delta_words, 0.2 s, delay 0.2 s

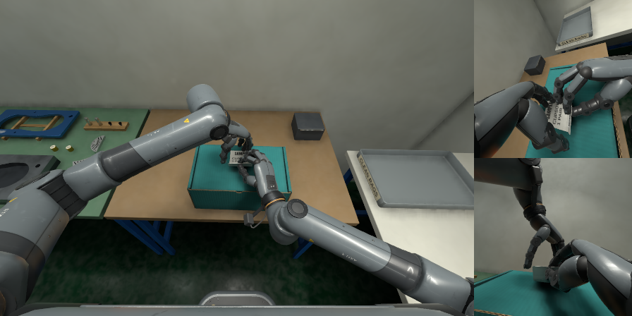R 17 514 366, -57 53 63, 20 -66 72, 5, tips 25 49 119, 25 61 124, 6 81 125, -16 81 121. L -7 502 407, -12 98 -15, -79 -19 -59, 73, tips 17 -3 124, 28 -91 125, 6 -94 124, -17 -93 121. Base. Head 0 52. Camera 689, 0 79 62, 100 0 0

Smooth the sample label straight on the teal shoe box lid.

R right 0 close 5t500507497i500494498m500500500r500500500 L right 11 down 19 near 1 tipaway 0 open 2t500502499i500499500m500502500r500500500 B500500500
